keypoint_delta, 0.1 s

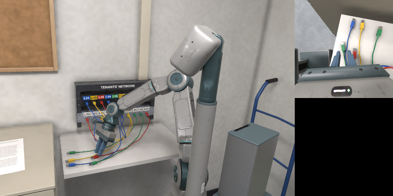R -210 601 1001, -33 91 -27, -63 0 77, 22. Base. Camera 660, 2 30 96, 100 -5 0

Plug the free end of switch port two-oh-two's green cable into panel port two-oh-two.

R492513497498500499498499498 B500500500
